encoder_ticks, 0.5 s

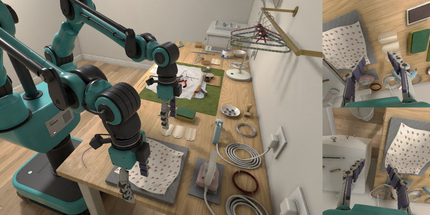R joints 12 42 107 1 83 -6, 698 -311 119, 11 -1 -99, 9 100 0, 70. L joints -17 46 104 -1 83 12, 705 -20 118, 11 -1 -99, 9 100 0, 70. Torso joints 12. Camera 830 -562 579, -23 77 -59, 95 31 4
2180,2524,3267,2057,2996,1978,70,1856,2571,3232,2031,2998,2181,70,12

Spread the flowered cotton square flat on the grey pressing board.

2240,2442,3250,2062,3000,1917,70,1898,2423,3264,2035,3003,2139,70,12
